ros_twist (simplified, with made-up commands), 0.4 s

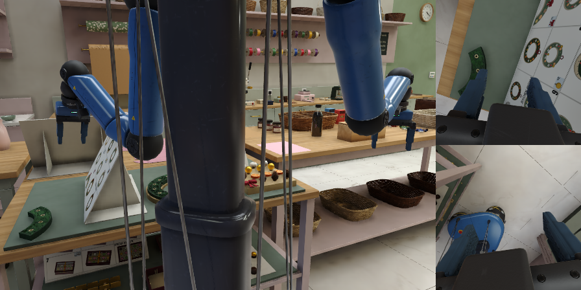R 554 -414 210, 0 0 -100, 0 -100 0, 94. L 161 584 256, 11 32 -94, 77 -63 -12, 59. Base. Camera -588 -192 466, 91 33 -24, 33 -94 -1

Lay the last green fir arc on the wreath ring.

right_twist: {linear: {x: 0.000, y: 0.000, z: 0.000}, angular: {x: 0.00, y: 0.00, z: 0.00}}
right_gripper: {position: 0.094}
left_twist: {linear: {x: -0.164, y: 0.047, z: -0.168}, angular: {x: -0.37, y: 0.16, z: -0.16}}
left_gripper: {position: 0.059}
cmd_vel: {linear: {x: 0.000, y: 0.000}, angular: {z: 0.000}}
